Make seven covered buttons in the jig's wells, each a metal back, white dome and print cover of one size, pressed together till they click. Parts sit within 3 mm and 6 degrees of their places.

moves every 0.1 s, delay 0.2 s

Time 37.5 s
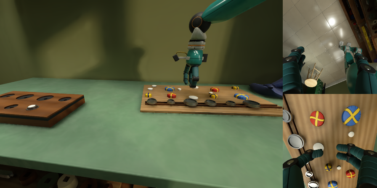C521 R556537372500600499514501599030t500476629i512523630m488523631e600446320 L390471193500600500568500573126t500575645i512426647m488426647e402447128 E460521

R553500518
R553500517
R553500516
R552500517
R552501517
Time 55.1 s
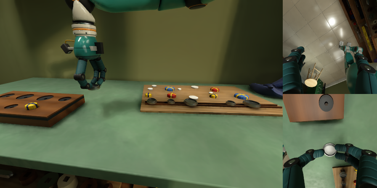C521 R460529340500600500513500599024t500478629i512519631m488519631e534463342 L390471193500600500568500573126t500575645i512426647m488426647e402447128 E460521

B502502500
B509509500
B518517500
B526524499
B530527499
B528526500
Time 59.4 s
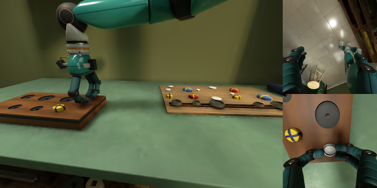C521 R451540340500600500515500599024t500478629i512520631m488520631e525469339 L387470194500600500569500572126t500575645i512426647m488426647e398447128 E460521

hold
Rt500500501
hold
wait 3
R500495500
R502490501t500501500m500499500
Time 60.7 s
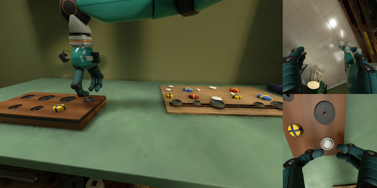C521 R456533343500600500512500599027t500478629i512522630m488522631e533465341 L387470194500600500569500572126t500575645i512426647m488426647e398447128 E460521

R545499525499491500500i500499500m500499500e540494502
R546502525500490499500t500499501i500501501m500500501e541495499
R545500526500490500500
R545504526500489500500
R545507526500489500500
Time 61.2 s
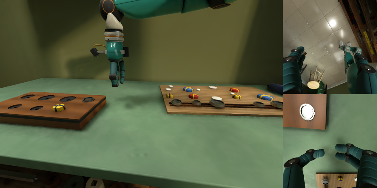C521 R479531356500600500497500600025t500479629i512520630m488520631e554461341 L387470194500600500569500572126t500575645i512426647m488426647e398446128 E460521

R545507525500489499500
R545507525500489499500
R545508525500490500500
R545508525500490500500
R543507525500491500500e520494492
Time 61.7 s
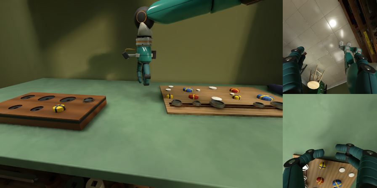C521 R504535370500600500476500597025t500478630i512521631m488520631e571460337 L387470194500600500569500572126t500575645i512426647m488426647e398447128 E460521

R541506524500493500500
R535505520500495500500
R528504515500497499500
R519503511
R512502507
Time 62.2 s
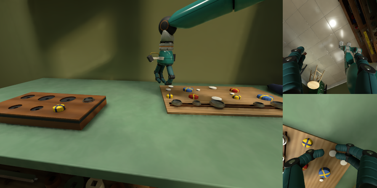C521 R525538382500600500464500593025t500478630i512521631m488520631e579458334 L387470194500600500569500572126t500575645i512426647m488426647e398447128 E460521

R506501503
hold
hold
hold
hold
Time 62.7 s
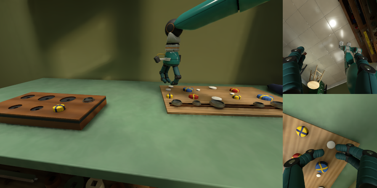C521 R530539384501600500464501593025t500478630i512521631m488520631e580458333 L387470194500600500569500572126t500575645i512426647m488426647e398447128 E460521

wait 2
R499507501
R499513502500499501500
R499516502
R500515501
R500512500
R500508500t500504500i500496500m500495500
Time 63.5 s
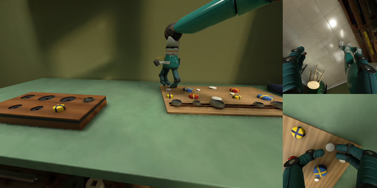C521 R529544385500600499463500593025t500478630i512521631m488520631e579461334 L387470194500600500569500572126t500575645i512426647m488426647e398447128 E460521

R500504500t500505500i500495500
R500502500t500505500i500495500m500494500
Rt500504500i500495500m500494500
Rt500498500i500498500m500499499
Rt500500499i500499499m500498498
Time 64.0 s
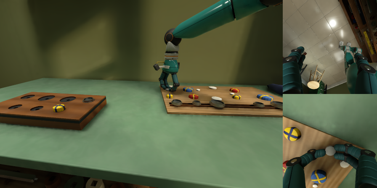C521 R530547385500600500463500593017t500482630i512517631m488516632e578462335 L387470194500600500569500572126t500575645i512426647m488426647e398447128 E460521

Rt500502497i500497498m500497497
Rt500505497i500497498m500496498
hold
R500497500i500496498m500495498
R500492500t500503499i500497499m500497499
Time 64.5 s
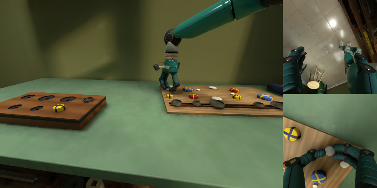C521 R530547385500600500463500593017t500482629i512516631m488516631e578462335 L387470194500600500569500572126t500575645i512426647m488426647e398447128 E460521

R496485498500501500500
R489479493500502500500
R477479486500504500500
R465484478500506500500e490494504
R457490473500508500500e485497506
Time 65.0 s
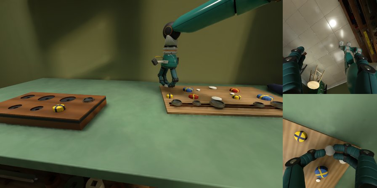C521 R524539382500600500466500594017t500482629i512516631m488515631e579459334 L387470194500600500569500572126t500575645i512426647m488426647e398447128 E460521

R454492472500510500500e482501507
R453492471500511500500e478502508
R453492470500512500500
R453492470499512500500
R453492470499512500500
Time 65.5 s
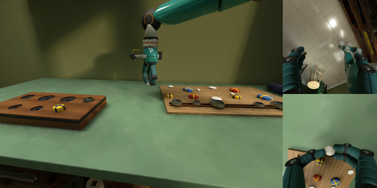C521 R500534367500600500484500599017t500482629i512516631m488515631e568459338 L387470194500600500569500572126t500575645i512426647m488426647e398447128 E460521

R452493471500512500500
R452496471500512500500e463502505
R453499471500511501500
R454501471500510501500
R458503473500508500500
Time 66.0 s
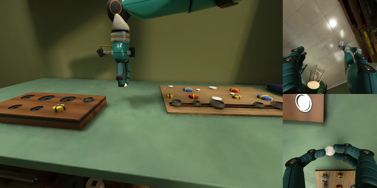C521 R474531351500600500506500600017t500482629i512516631m488515631e548462342 L387470194500600500569500572126t500575645i512426647m488426647e398447128 E460521

R465504477500505500500
R473504483500503501500
R482503489
R491502494
R497501498
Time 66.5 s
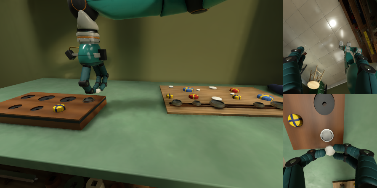C521 R457533340500600500515500599017t500482629i512516631m488515631e532465341 L387470194500600500569500572126t500575645i512426647m488426647e398447128 E460521

hold
hold
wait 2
R495503501
R490506501500500499500
R488507501
